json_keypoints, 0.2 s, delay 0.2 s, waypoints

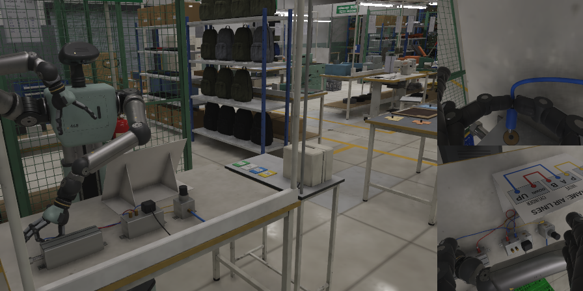R 288 -64 420, 0 35 -94, 0 94 35, 126, tips 0 -75 145, 23 74 147, 0 74 147, -23 74 147. L 525 -269 34, 16 -55 -82, -12 81 -57, 0, tips 0 13 130, 23 -77 146, 0 -5 132, -23 -76 145. Base. Camera 1862 -260 754, -84 47 -29, 49 87 -2
{"right": {"points": [288.0, -105.5, 532.3, 288.0, -132.3, 394.4, 287.7, 4.7, 445.2], "thumb": [0.0, -75.3, 145.1], "index": [23.0, 73.6, 146.7], "middle": [0.0, 73.6, 146.7], "ring": [-23.0, 73.6, 146.7]}, "left": {"points": [505.3, -202.9, 132.6, 523.4, -260.9, 28.6, 525.8, -277.4, 40.3], "thumb": [0.0, 13.1, 129.6], "index": [23.0, -77.2, 145.5], "middle": [0.0, -5.0, 131.5], "ring": [-23.0, -76.3, 145.1]}, "base": [0.0, 0.0, 0.000]}

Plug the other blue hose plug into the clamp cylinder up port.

{"right": {"points": [288.7, -104.5, 532.7, 288.1, -132.2, 394.9, 288.1, 5.1, 444.9]}, "left": {"points": [506.5, -201.5, 132.9, 524.4, -259.3, 28.8, 526.8, -275.6, 40.1], "thumb": [0.0, 8.0, 127.0], "index": [23.0, -77.7, 145.3], "middle": [0.0, 3.0, 127.0], "ring": [-23.0, -76.9, 145.0]}, "base": [0.3, -0.5, 0.000]}
